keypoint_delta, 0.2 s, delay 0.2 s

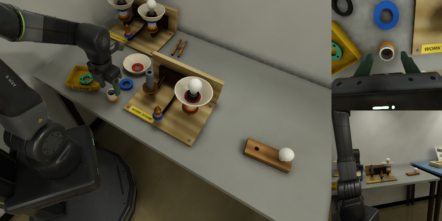R -200 601 510, 0 100 1, 85 0 -53, 63. Camera 661, 2 83 56, 100 -2 0

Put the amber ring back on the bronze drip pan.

R500531500
